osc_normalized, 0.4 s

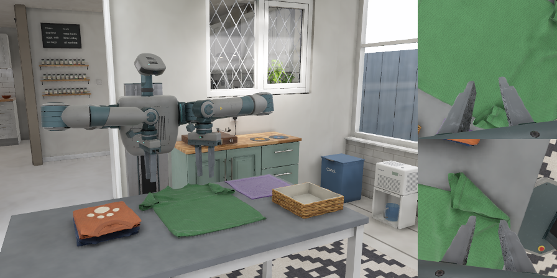R 450 -53 102, 0 0 -100, -98 -22 0, 40. L 571 149 131, 5 0 -100, -72 -69 -4, 40. Base. Camera 1800 -228 517, -94 30 -19, 31 95 -1

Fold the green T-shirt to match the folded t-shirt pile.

[0.128, -0.008, 0.000, 0.001, 0.006, -0.032, 0.38, 0.426, -0.222, -0.020, -0.038, -0.074, 0.402, 0.37, 0.000, 0.000, 0.000]
